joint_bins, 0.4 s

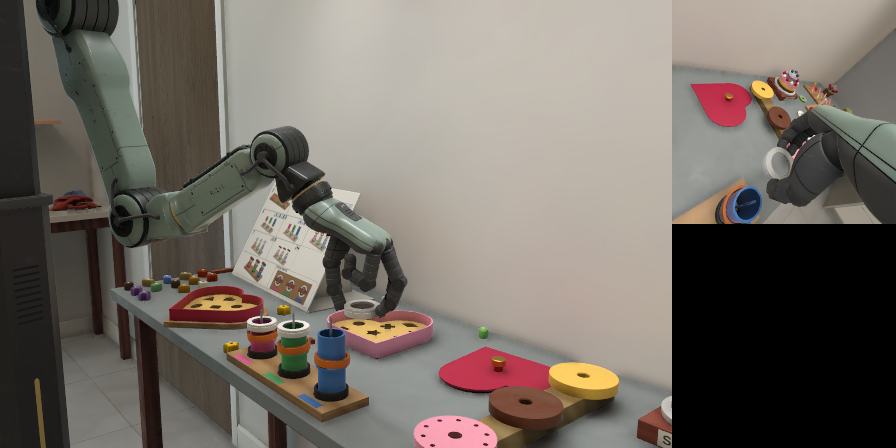R joints 85 16 103 7 -81 -11, 175 -576 978, 0 -1 -100, 30 -95 1, 50, tips 19 21 148, 31 90 150, 8 90 150, -13 50 69. Torso joints 745. Base. Camera -574 -1113 1262, 78 61 -17, 62 -79 -1

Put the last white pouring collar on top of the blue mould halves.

131 105 154 130 124 126 78 128 128 128 128 128 128 128 128 128 128 128 128 128 128 128 128
